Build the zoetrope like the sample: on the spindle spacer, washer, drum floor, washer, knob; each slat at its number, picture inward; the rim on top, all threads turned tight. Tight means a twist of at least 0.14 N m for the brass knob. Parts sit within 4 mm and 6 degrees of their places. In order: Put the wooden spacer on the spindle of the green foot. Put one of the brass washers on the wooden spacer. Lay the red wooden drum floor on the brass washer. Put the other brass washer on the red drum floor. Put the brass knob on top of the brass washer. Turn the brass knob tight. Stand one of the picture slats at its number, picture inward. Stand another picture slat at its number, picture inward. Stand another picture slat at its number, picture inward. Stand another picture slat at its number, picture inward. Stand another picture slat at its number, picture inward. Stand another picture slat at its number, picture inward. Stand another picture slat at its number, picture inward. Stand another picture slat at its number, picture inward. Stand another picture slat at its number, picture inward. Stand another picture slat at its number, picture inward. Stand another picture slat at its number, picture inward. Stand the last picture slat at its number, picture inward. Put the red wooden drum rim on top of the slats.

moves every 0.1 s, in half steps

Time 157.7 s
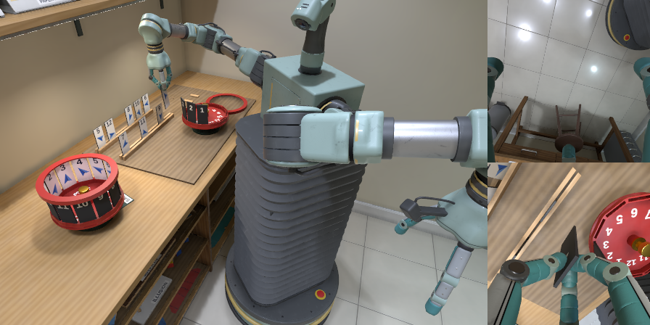C538 R422635554505600507598496483000t500489646i505504645m495504646e472597595 L584605325500600500457500590142t500582647i571459647m429459647e524564355

R569536532507478489500
R546526522505484491500
R527516512
hold
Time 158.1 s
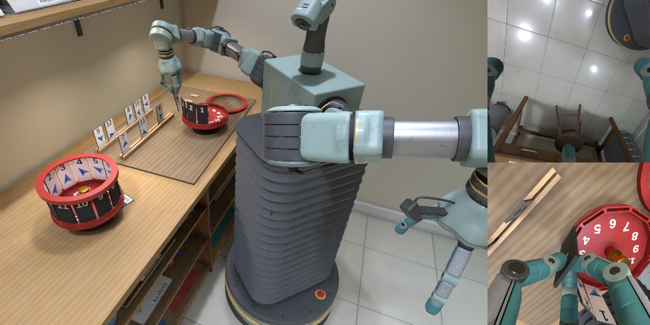C538 R433641559510599512599491495000t500489646i505504645m495504646e478600599 L584605325500600500457500590142t500582647i571459647m429459647e524564355

hold
hold
hold
R510500501503498508500
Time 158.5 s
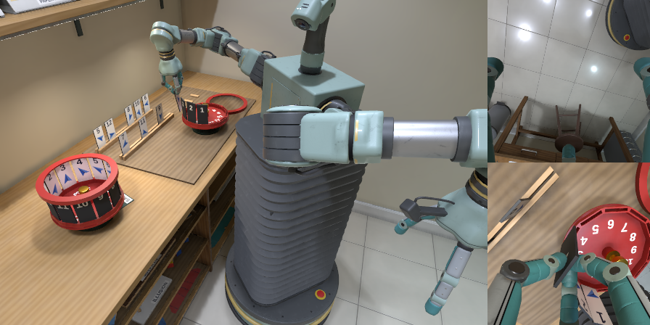C538 R434642560510599512599490496000t500489646i505504645m495504646e478601599 L584605325500600500457500590142t500582647i571459647m429459647e524564355

R518502500503496514500
R524504500
R526504500
R522506500500498504500
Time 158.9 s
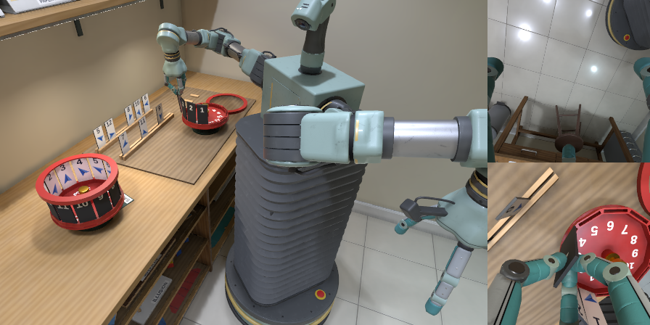C538 R437643560504599513600496498000t500489646i505504645m495504646e481602601 L584605325500600500457500590142t500582647i571459647m429459647e524564355

R516506499
R512506499
R510506499
R510504497498496500500
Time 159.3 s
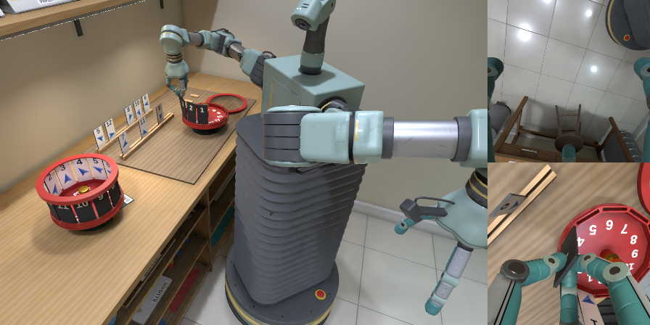C538 R439644559503599514600497498000t500489646i505504645m495504646e483603601 L584605325500600500457500590142t500582647i571459647m429459647e524564355

R510502495496492502500
R508502495492486505500
R508502497488484505500
R510506497484480505500e525522510
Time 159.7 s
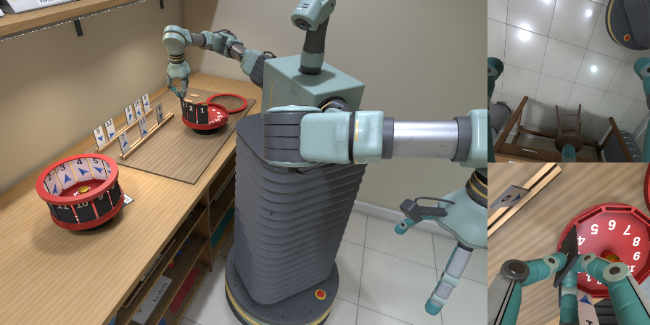C538 R439645559501600510600499505000t500489646i505504645m495504646e485604602 L584605325500600500457500590142t500582647i571459647m429459647e524564355

R512508495482474506500e529528511
R515512485484462505500
R516512474488452505500
R517512466492448505500
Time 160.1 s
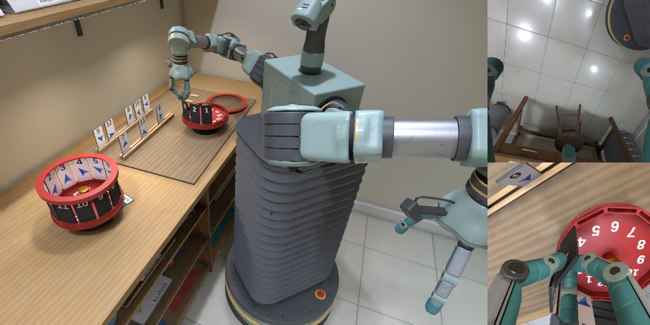C538 R441647556497600502597503525000t500489646i505504645m495504646e489608604 L584604326500600500457500590142t500582647i571459647m429459647e524564355

R517508464496448502500
R517504468498454500500
R514500475498462500500
R510498483498476500500
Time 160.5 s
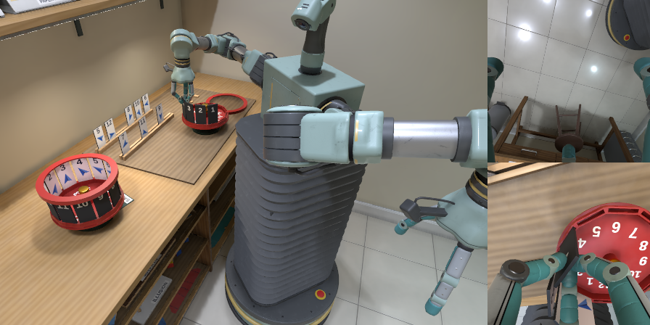C538 R443648551496600499588504548000t500489646i505504645m495504646e489608604 L584605325500600500457500590142t500582647i571459647m429459647e524564355

hold
hold
hold
hold
